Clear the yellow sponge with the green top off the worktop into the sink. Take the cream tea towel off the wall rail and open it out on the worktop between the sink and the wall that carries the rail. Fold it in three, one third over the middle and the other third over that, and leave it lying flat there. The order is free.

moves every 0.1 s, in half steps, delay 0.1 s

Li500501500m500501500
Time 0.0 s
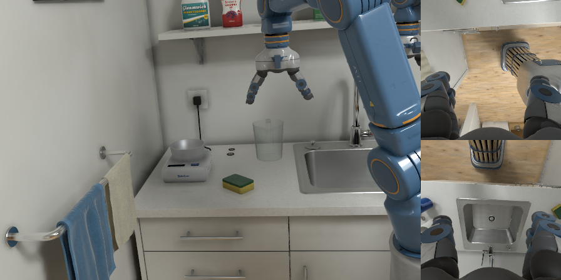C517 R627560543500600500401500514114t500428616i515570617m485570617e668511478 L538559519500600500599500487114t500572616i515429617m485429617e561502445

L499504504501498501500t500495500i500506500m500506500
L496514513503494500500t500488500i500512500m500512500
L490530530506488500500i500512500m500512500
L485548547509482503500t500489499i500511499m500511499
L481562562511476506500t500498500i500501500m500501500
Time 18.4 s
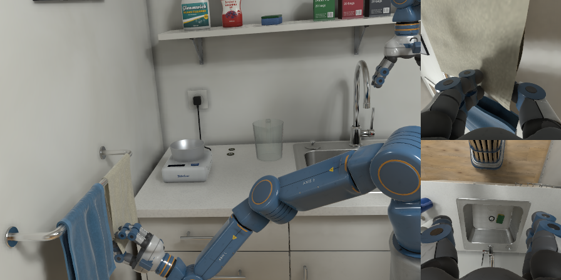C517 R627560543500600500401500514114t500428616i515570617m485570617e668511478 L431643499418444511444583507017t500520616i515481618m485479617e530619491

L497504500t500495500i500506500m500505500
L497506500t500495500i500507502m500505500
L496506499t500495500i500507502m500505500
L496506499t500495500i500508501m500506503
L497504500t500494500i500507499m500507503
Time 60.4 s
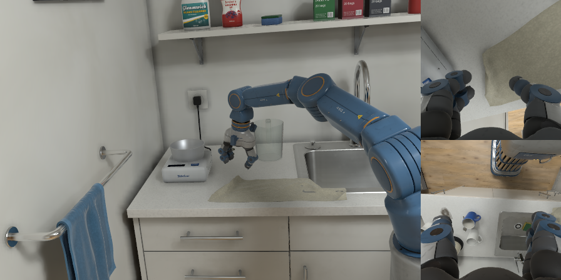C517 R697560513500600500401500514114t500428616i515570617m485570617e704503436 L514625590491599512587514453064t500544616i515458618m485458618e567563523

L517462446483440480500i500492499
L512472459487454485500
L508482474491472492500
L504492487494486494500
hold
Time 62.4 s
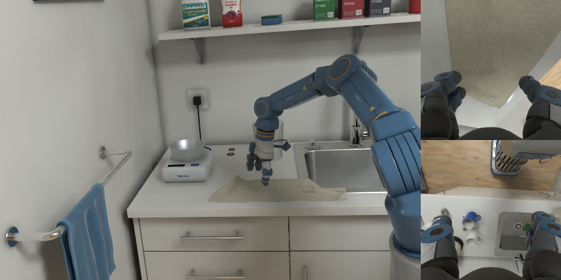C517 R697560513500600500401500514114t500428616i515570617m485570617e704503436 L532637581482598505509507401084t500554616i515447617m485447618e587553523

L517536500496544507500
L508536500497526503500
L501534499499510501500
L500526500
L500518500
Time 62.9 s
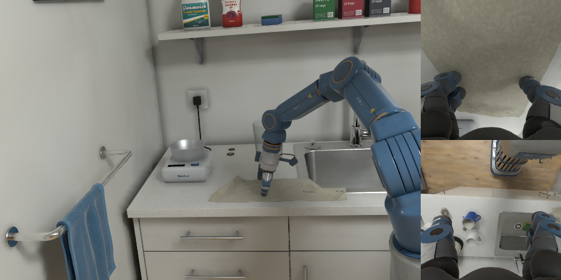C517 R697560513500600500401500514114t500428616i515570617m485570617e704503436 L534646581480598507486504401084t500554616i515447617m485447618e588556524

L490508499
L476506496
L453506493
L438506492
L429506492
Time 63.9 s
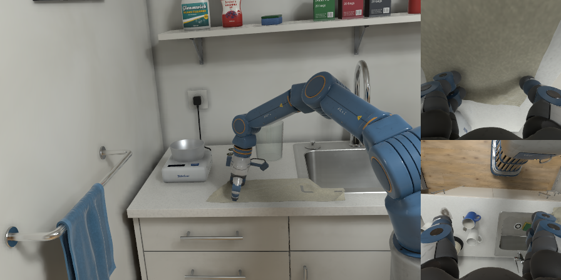C517 R697560513500600500401500514114t500428616i515570617m485570617e704503436 L506647580480598506487504401085t500555616i515447617m485447618e566566524

L422504502
L428504502
L443504500i500501501
L463502500
L483494500t500499501
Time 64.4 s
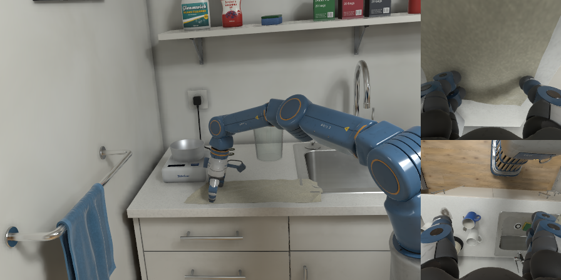C517 R697560513500600500401500514114t500428616i515570617m485570617e704503436 L490647580480598507487504401085t500555616i515447618m485447618e550578519

L499480499501502499500t500496500i500503500m500502499
L516460498500510497500t500491500i500508500m500508500
L530448496499520496500t500488500i500511500m500511500
L549452493493534493500t500488500i500511500m500512500
L565460491489548489500t500488500i500511500m500512500
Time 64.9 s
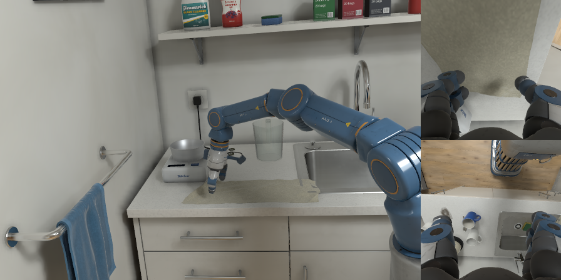C517 R697560513500600500401500514114t500428616i515570617m485570617e704503436 L496637579484598507472503404066t500544616i515455618m485456618e556566520

L573466491489558486500t500499500i500501500m500501500
L576470488487560485500t500496499i500503499m500503499e533454498
L579474488487562487500t500496500i500504500m500504500
L578480490490564490500t500498500i500502500m500502500
L578490490494564494500t500496500i500503500m500503500
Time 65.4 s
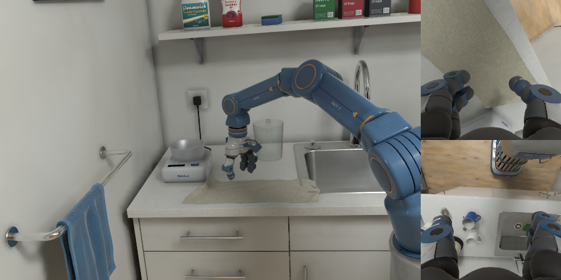C517 R697560513500600500401500514114t500428616i515570617m485570617e704503436 L517630577499600502424500435053t500538616i515461618m485462617e565552519

L578498490497564497500t500498500i500504500m500503500
L579500488499564499500i500502500m500502500
L578502490499564499500i500502500m500502500e540462488
L573502491499562499500i500502500e535468490
L568502491500558500500m500501500e528470488
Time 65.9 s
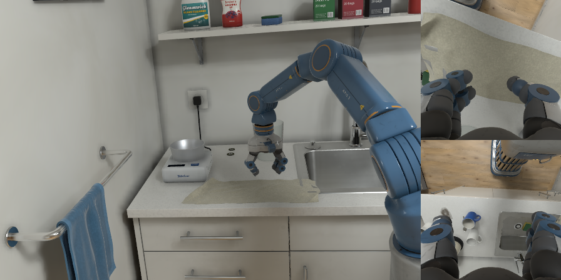C517 R697560513500600500401500514114t500428616i515570617m485570617e704503436 L539630574501600500400501490049t500536616i515464618m485464617e575540516

L549500493500542500500m500501500
L531500494500526500500
L514500497500514500500
hold
hold
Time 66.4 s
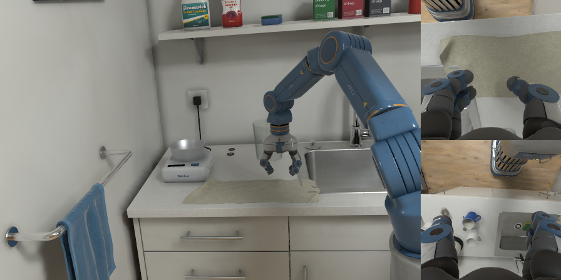C517 R697560513500600500401500514114t500428616i515570617m485570617e704503436 L546630573500600500401500514048t500536616i515465618m485465617e578537514

hold
L490506504500498497500
L477518511
L459532519
L446542526500498497500
L451546524
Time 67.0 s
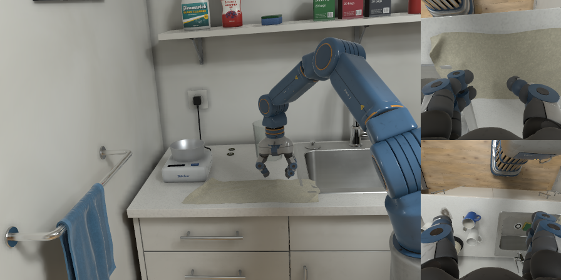C517 R697560513500600500401500514114t500428616i515570617m485570617e704503436 L540635576502600500401502513048t500536616i515465618m485465617e572546518

L463546517500500497500
L480540509
L492534503
L499524499
L501514499
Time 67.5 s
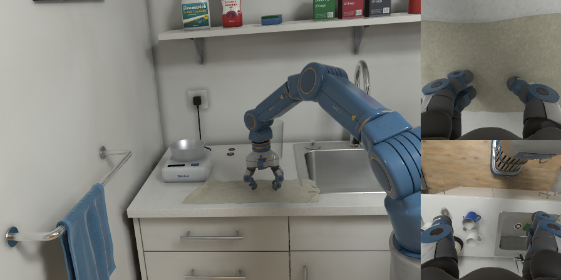C517 R697560513500600500401500514114t500428616i515570617m485570617e704503436 L533646580504600499401504513048t500536616i515465618m485465617e566556521

L501508499
Lt500501500
hold
hold
L494506497t500501501
L483506494
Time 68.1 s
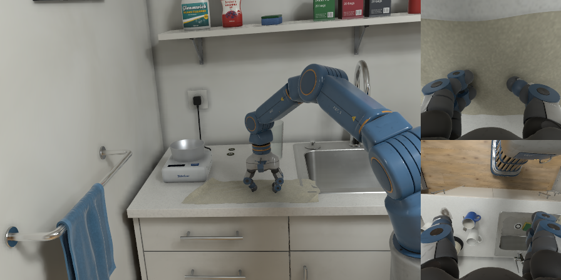C517 R697560513500600500401500514114t500428616i515570617m485570617e704503436 L533647580503600500401503513047t500535615i515465618m485465617e566556521

L465506490t500502501e483516500
L449506489
L441508492t500504502
L435508495
L434508496t500505502
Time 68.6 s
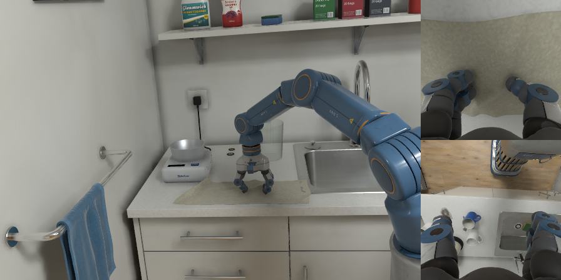C517 R697560513500600500401500514114t500428616i515570617m485570617e704503436 L522647578503600500401503513046t500534615i515465618m485465617e559562520

L436508496
L449508498t500505501
L466510497t500505501
L483510497t500505501
Lt500506501
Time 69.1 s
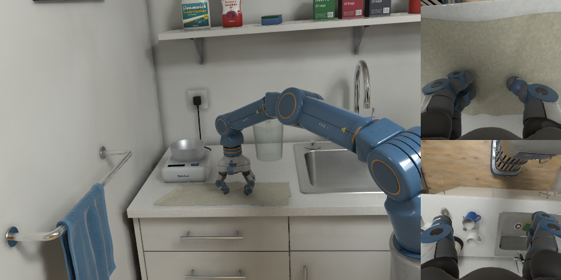C517 R697560513500600500401500514114t500428616i515570617m485570617e704503436 L509647578503600500401503513047t500535616i515465618m485465617e551571518

hold
hold
L499500496
L501488496
L516470496
L534452494t500499500
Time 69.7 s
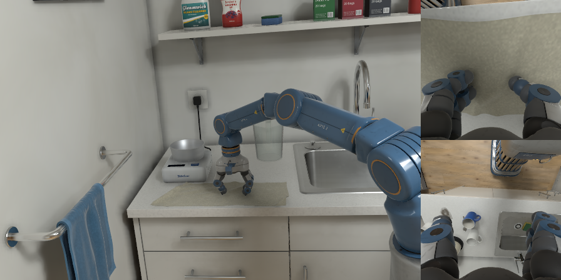C517 R697560513500600500401500514114t500428616i515570617m485570617e704503436 L509645578503600500401503513052t500540617i515465618m485465617e552567518

L559450488t500497499
L579460485t500496499e562412497
L592470484e569420495
L596478482499502501500
L595486484499504501500
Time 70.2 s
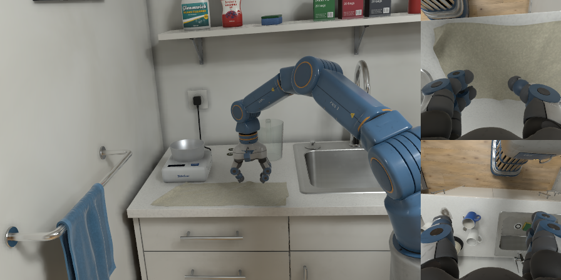C517 R697560513500600500401500514114t500428616i515570617m485570617e704503436 L528635575503600500401503513049t500537616i515465618m485465617e568545517

L586492487499504501500
L565498491
L540500494500502500500
L518498496500502500500
hold
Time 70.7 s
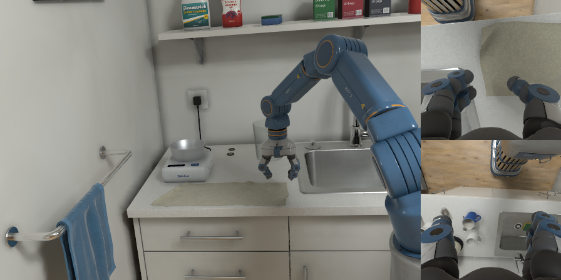C517 R697560513500600500401500514114t500428616i515570617m485570617e704503436 L546633572502600499401502516048t500536616i515465618m485465617e576538515

L500500500
hold
L500502500
L500510500
L500520500
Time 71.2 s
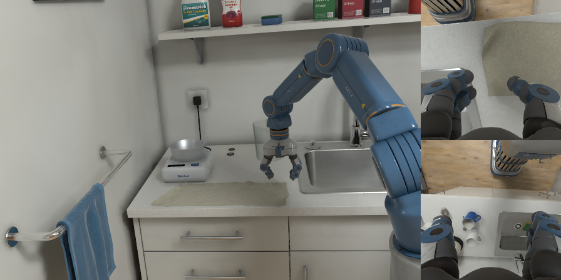C517 R697560513500600500401500514114t500428616i515570617m485570617e704503436 L546634572502600499401502516048t500536616i515465618m485465617e576538515

L501536501501500501500
L500548503e506528517
L500550500
L499542501
L500526500
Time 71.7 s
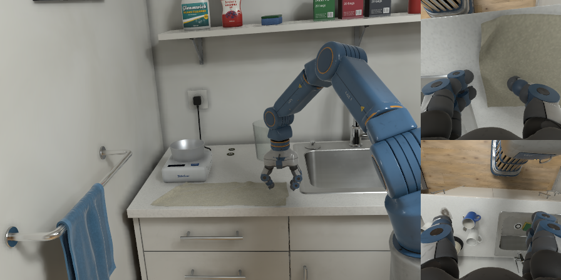C517 R697560513500600500401500514114t500428616i515570617m485570617e704503436 L547645572502600500401502516048t500536616i515465618m485465617e576545519

L500512500
L501506499
L501506499
hold
hold
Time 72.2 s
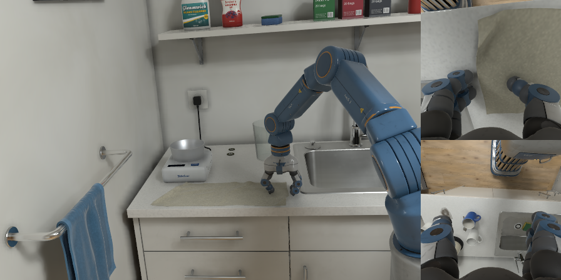C517 R697560513500600500401500514114t500428616i515570617m485570617e704503436 L546647573501600500401501516048t500536615i515465618m485465617e577546519

L499506499t500498501i500503500m500503500
L497506500t500496500i500505500m500505500
L494506500t500496500i500505500
L494506500t500496500i500506500m500505500
L494504500t500496501i500506500m500505500
L496504499t500497501i500506500m500505500
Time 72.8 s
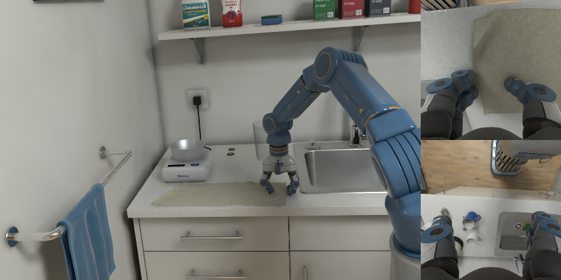C517 R697560513500600500401500514114t500428616i515570617m485570617e704503436 L545647573501600500401501516036t500530615i515471618m485471617e576546519

L494504500t500497501i500506500m500505500
L494504500t500496501i500506500m500505500
L494504500t500496501i500506500m500505500
L494504500t500496500i500506499m500505500
L494504500t500495500i500506499m500505500
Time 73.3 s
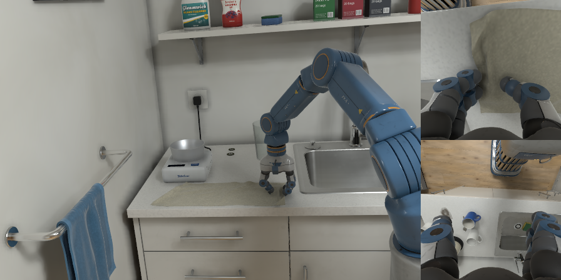C517 R697560513500600500401500514114t500428616i515570617m485570617e704503436 L543647573501600500401501516023t500524616i515479618m485477617e574547519

L494504500t500495500i500506500m500505500
L494504500i500505500m500505500
L496504499t500496501i500505500m500505500
L496504499t500496501i500507503m500506500
L494502500t500496501i500507502m500506500
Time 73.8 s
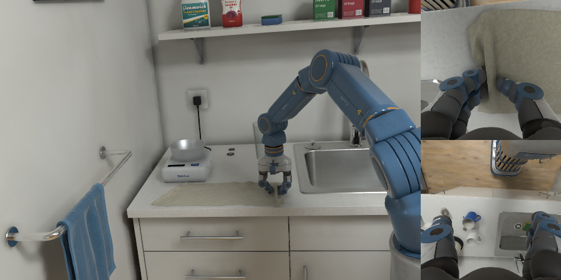C517 R697560513500600500401500514114t500428616i515570617m485570617e704503436 L541647573501600500401501516010t500517616i515486619m485483618e573548519

L494504500t500496500i500508500m500507502
L492508500t500495500m500507502
L489508500t500494499m500507500
L490506499t500495500m500506499
L493506499t500495500
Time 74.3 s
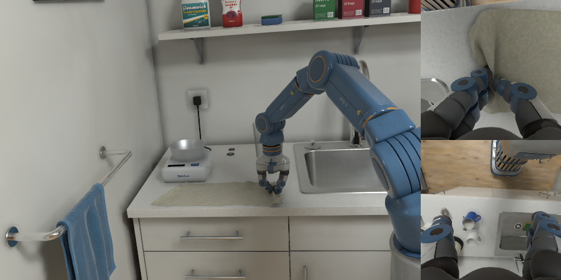C517 R697560513500600500401500514114t500428616i515570617m485570617e704503436 L540647574502600500401502516000t500511616i516493619m485492619e572548519

L494506500t500495500m500502499
Lt500495500i500501500
Li500498501m500498501
Lt500496497i500501499m500501499
L499506499t500494496i500505498m500505498
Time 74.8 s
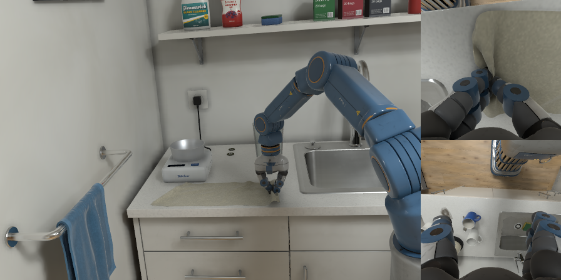C517 R697560513500600500401500514114t500428616i515570617m485570617e704503436 L539646574502600500401502516000t500507617i516492620m485492620e571548519

Lt500493495i499506497m500506497
hold
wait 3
L494496500
L489484500
L482466502
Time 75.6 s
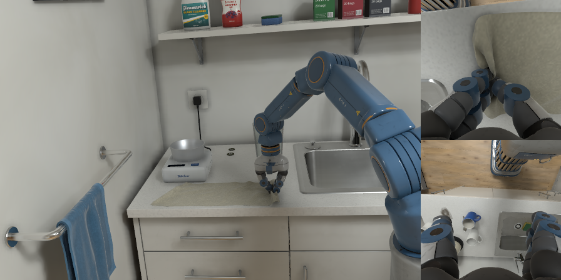C517 R697560513500600500401500514114t500428616i515570617m485570617e704503436 L538646574502600500401502516000t500507616i516493619m484493619e571548519

L473450502
L462446505
L451450507
L442456510
L442462510e472520500
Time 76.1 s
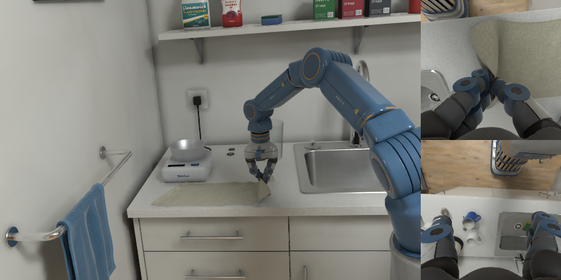C517 R697560513500600500401500514114t500428616i515570617m485570617e704503436 L528633575502600500401502516000t500507616i516493619m483493619e565546517

L455472506
L472482503
L487490502
hold
hold
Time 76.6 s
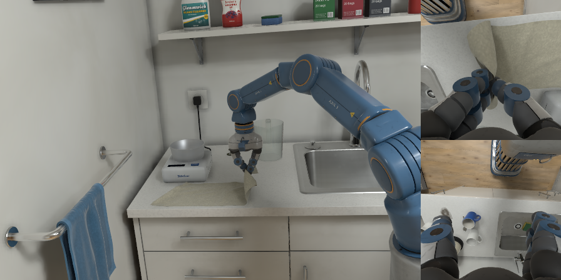C517 R697560513500600500401500514114t500428616i515570617m485570617e704503436 L520628577502600500401502516000t500507616i516493619m483493619e561549517

hold
L490506501
L479514502
L462524505
L451530507
L446536509501500501500
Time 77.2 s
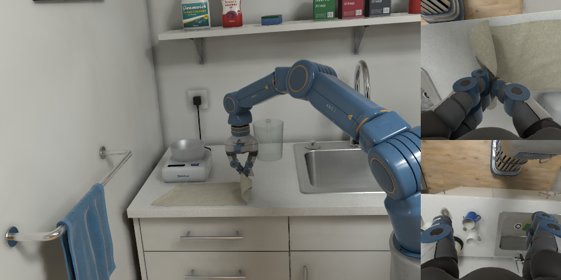C517 R697560513500600500401500514114t500428616i515570617m485570617e704503436 L514631578501600500401502516000t500507616i516493619m483493619e555558518

L448536507503500503500
L455534506507500504500
L462532505509500506500
L470526504509500506500t500500498i499500500m501499500
L479520504507500504500t500512501i499490500m501489500
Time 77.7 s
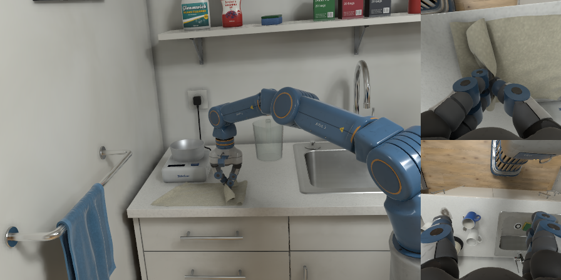C517 R697560513500600500401500514114t500428616i515570617m485570617e704503436 L501641579498600504401498516000t500507616i516492619m483493619e548571517

L483516503507500504500t500518501i499483499m501483500
L482512502507500504500t500519501i499481498m501481499
L477502503509500506500t500513500i500485499m501484501
L473490504509500506500t500507499i500491499m501491499
L480468503507498504500
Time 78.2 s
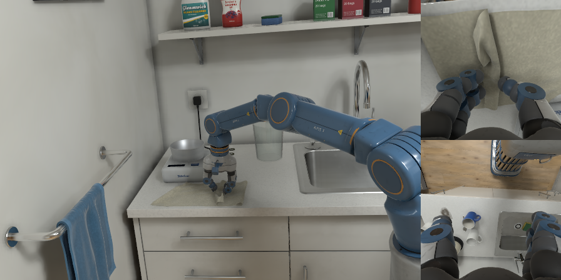C517 R697560513500600500401500514114t500428616i515570617m485570617e704503436 L496644581494599511402492516025t500525617i515477618m485477619e546571516

L492452500503492503500t500500499i500499500m500500499
L503452500501476499500t500505500i500494500m500495500
L507466499500460497500t500506500m500494500
L507480499501446496500
L510490499501436496500
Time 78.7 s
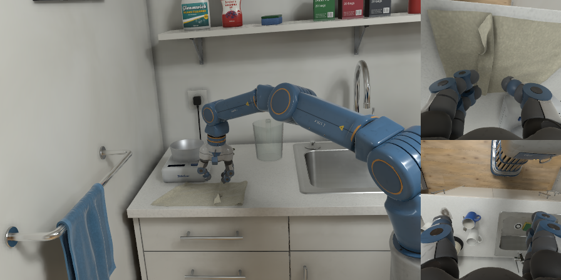C517 R697560513500600500401500514114t500428616i515570617m485570617e704503436 L495634581491599512401492493035t500530616i515472617m485472618e548565516

L510494499501432496500
L510494499501432496500e521502510
L510494499504432496500e518500513
L511494500504430496500
L510494499501430496500
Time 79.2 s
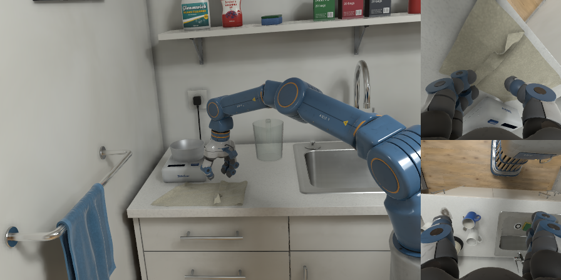C517 R697560513500600500401500514114t500428616i515570617m485570617e704503436 L497632581489599508425497434040t500532616i515470617m485469618e552564518

L510492499503432494500
L508496497504432496500
L510496499504430496500
L510494499504430496500
L510494499504430496500
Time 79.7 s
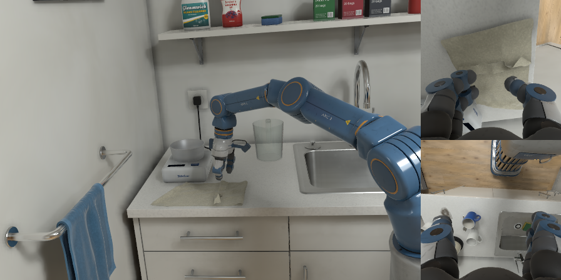C517 R697560513500600500401500514114t500428616i515570617m485570617e704503436 L500631580490599504481502402040t500532616i515470617m485469618e554565519

L510494499504430496500
L510494499504432496500
L510492499503432494500
L511492497503430494500
L511494497501430496500
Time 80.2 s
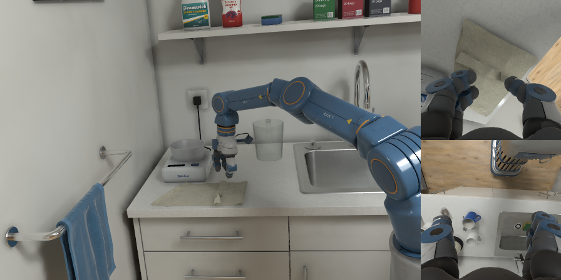C517 R697560513500600500401500514114t500428616i515570617m485570617e704503436 L503629580492600501545504411040t500532616i515470617m485469618e555565519

L513494498501432496500
L513494498503432494500
L513492498503432494500e507502504
L514492497501434493500
L513492498503438494500
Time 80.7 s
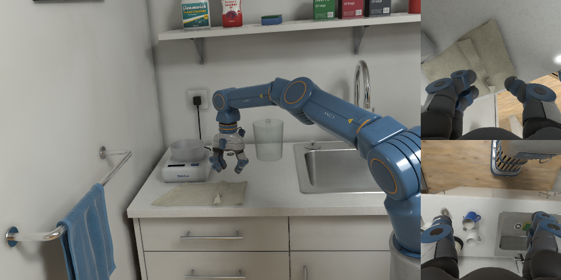C517 R697560513500600500401500514114t500428616i515570617m485570617e704503436 L506627580497600499590502456040t500532616i515470617m485469618e556566520

L507492499501452496500
L504496499500470497500
L501500499500486500500
hold
L501498499500500500500
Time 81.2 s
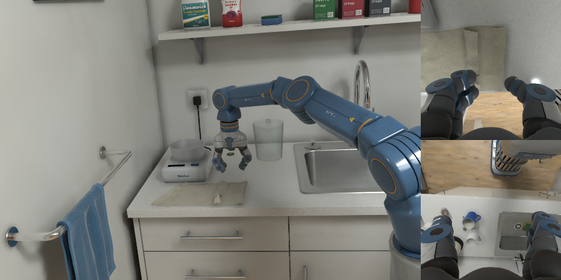C517 R697560513500600500401500514114t500428616i515570617m485570617e704503436 L508626580500600500599500487040t500532616i515470617m485469618e557564520

hold
L500502500t500497500i500503500m500503500
L500516497501500501500t500492500i500509500m500509500
L500534494500500503500t500491500i500508500m500508500
L500556492500500506500t500497499i500503499m500503499
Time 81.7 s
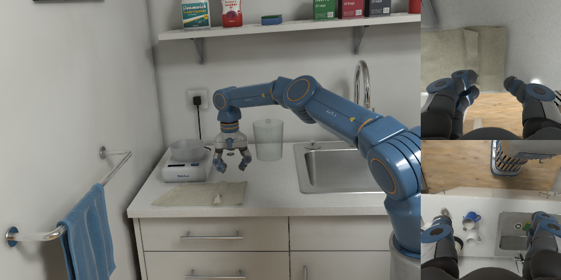C517 R697560513500600500401500514114t500428616i515570617m485570617e704503436 L508629579500600500599501487033t500529616i515473618m485473618e558565521

L498572487500500506500t500498500i500502500m500503500
L499568490501500504500t500495500i500505500m500506500
L500554494t500496500m500505500
L500536497t500495500i500505500m500505500
L501520499t500498499i500502499m500503499
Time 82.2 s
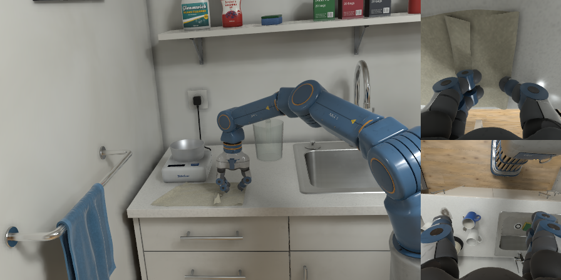C517 R697560513500600500401500514114t500428616i515570617m485570617e704503436 L508645577496600500599504487021t500522616i515479618m485479618e561569522

L510508499t500496498i500504498m500504498
L521504496t500499500i500501499m500501499
L540502494t500499500i500503499m500502499e545476508
L557500491t500498500i500504499m500503499e559468511
L566500490500498500500t500498499m500504499
